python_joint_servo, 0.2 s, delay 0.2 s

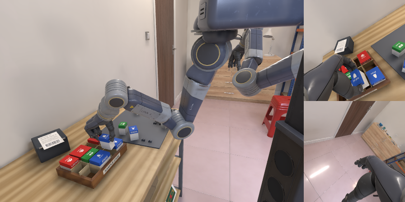R joints -54 64 46 97 -49 -97 -16, 533 -64 1058, 0 0 -100, 100 0 0, 96, tips 15 -12 123, 21 106 124, 4 106 125, -13 107 122, -28 104 102. L joints 62 23 49 110 13 -102 -35, 101 589 897, 13 -6 -99, -36 -93 0, 41, tips 16 -17 124, 24 -73 126, 6 -73 125, -10 -42 56, -22 -42 51. Torso joints 580. Base. Camera -450 377 1259, 93 4 -37, 2 -100 -5
right.servo_j([-0.949, 1.121, 0.807, 1.693, -0.854, -1.691, -0.271])
right.gripper.move(0.096)
right.move_thumb(0.015, -0.012, 0.123)
right.move_index(0.021, 0.106, 0.124)
right.move_middle(0.004, 0.106, 0.125)
right.move_ring(-0.013, 0.107, 0.122)
right.move_little(-0.028, 0.104, 0.102)
left.servo_j([1.081, 0.399, 0.852, 1.917, 0.229, -1.774, -0.614])
left.gripper.move(0.041)
left.move_thumb(0.016, -0.017, 0.124)
left.move_index(0.024, -0.073, 0.126)
left.move_middle(0.006, -0.073, 0.125)
left.move_ring(-0.010, -0.042, 0.056)
left.move_little(-0.022, -0.042, 0.051)
torso.move(0.580)
base.move(0.000, 0.000, 0.000)

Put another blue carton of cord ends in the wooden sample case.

left.servo_j([1.069, 0.370, 0.862, 1.902, 0.247, -1.736, -0.616])
left.gripper.move(0.026)
left.move_thumb(0.017, -0.027, 0.123)
left.move_index(0.024, -0.067, 0.125)
left.move_middle(0.007, -0.069, 0.124)
left.move_ring(-0.010, -0.043, 0.056)
left.move_little(-0.021, -0.041, 0.052)
